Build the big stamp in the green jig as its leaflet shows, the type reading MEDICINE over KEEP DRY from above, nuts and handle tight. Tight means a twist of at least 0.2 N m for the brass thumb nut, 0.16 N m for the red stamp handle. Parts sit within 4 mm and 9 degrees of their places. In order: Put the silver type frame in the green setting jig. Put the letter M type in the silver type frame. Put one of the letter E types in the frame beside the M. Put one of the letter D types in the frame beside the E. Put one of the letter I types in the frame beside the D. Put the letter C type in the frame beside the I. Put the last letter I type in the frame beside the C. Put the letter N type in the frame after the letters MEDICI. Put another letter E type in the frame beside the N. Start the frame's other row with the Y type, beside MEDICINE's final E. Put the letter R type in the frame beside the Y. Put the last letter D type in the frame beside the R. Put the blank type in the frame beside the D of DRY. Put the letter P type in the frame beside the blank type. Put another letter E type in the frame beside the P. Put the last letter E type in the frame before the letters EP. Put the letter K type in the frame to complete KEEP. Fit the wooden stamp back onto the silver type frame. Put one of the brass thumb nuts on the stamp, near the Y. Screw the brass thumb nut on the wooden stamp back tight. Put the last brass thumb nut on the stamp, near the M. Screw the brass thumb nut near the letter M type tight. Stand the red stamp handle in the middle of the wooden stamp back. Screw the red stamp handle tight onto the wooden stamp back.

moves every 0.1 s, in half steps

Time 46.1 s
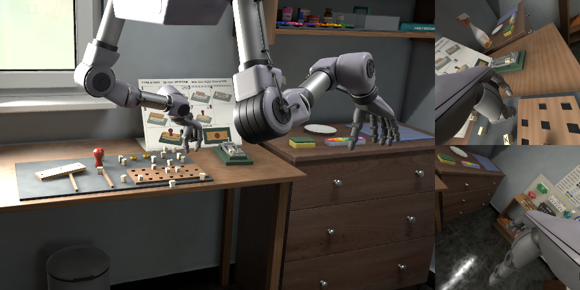C517 R601585557500600500579500562096t515488623i526605624m505606625r484606622l460602603e525555486 L485633678500600500438500422012t515473624i522434625m505456574r489460566l473462559e417561603

L407502417500474500500
L407504417500476500500
L407506420500476500500
L407510420499474498500
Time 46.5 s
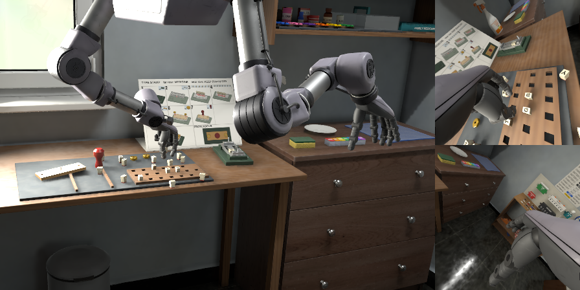C517 R601585557500600500579500562096t515488623i526605624m505606625r484606622l460602603e525555486 L463634659500600500456500410012t515473624i522434625m505456574r489460566l473462559e404551586

L409512419499474498500
L409512419500476500500
L411512419500476500500
L411514422500476500500
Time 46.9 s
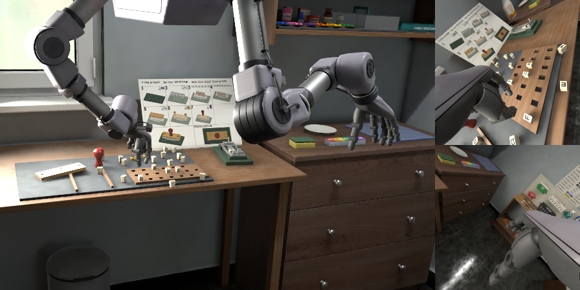C517 R601585557500600500579500562096t515488623i526605624m505606625r484606622l460602603e525555486 L443636641499600501474500404012t515473624i522434625m505456574r489460566l473462559e393537576

L421516430499478498500
L443512449499484498500
L461508466497490499500
L480504484
